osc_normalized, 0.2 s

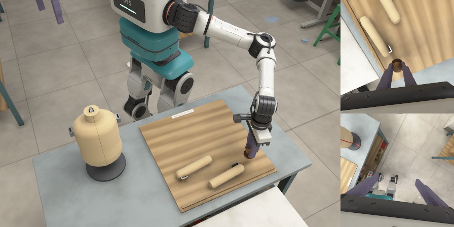R 411 -157 428, 0 0 -100, 0 -100 0, 128. L 149 691 80, 0 1 -100, -60 -80 0, 30. Base. Camera 865 951 1078, -47 -46 -75, -70 71 0

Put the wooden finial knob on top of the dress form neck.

[0.000, 0.000, 0.000, 0.000, 0.000, 0.000, -1.00, 0.057, -0.032, 0.069, -0.003, 0.000, 0.012, 1.00, 0.000, 0.000, 0.000]
